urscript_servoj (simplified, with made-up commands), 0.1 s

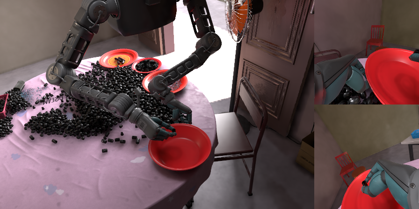R joints 0 47 -19 108 50 -24 63, 550 -218 113, 28 80 -53, 94 -34 0, 3, tips 15 34 124, 16 60 125, 7 45 65, -10 42 58. L joints 44 -4 -87 77 -2 -95 146, 486 -126 19, 42 -30 -86, -59 -81 0, 0, tips 16 -37 122, 16 -58 124, 6 -43 71, -10 -40 63. Torso joints 331. Base. Camera 1154 -585 807, -70 36 -62, 52 85 -9
right: servoj([-0.0026, 0.8243, -0.3364, 1.8818, 0.8643, -0.4197, 1.1000])
right: rq_move(247)
right: set_thumb([0.015, 0.034, 0.124])
right: set_index([0.016, 0.060, 0.125])
right: set_middle([0.007, 0.045, 0.065])
right: set_ring([-0.010, 0.042, 0.058])
left: servoj([0.7595, -0.0637, -1.5243, 1.3449, -0.0388, -1.6596, 2.5535])
left: rq_move(255)
left: set_thumb([0.016, -0.037, 0.122])
left: set_index([0.016, -0.058, 0.124])
left: set_middle([0.006, -0.043, 0.071])
left: set_ring([-0.010, -0.040, 0.063])
set_torso([0.331])
set_base([0.000, 0.000, 0.0000])

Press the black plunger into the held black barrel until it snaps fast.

right: rq_move(255)
right: set_thumb([0.016, 0.039, 0.122])
right: set_index([0.016, 0.055, 0.123])
right: set_ring([-0.010, 0.043, 0.057])
left: servoj([0.7595, -0.0649, -1.5241, 1.3411, -0.0388, -1.6569, 2.5533])
left: rq_move(230)
left: set_thumb([0.015, -0.029, 0.124])
left: set_index([0.015, -0.064, 0.125])
left: set_middle([0.006, -0.043, 0.074])
left: set_ring([-0.010, -0.040, 0.066])
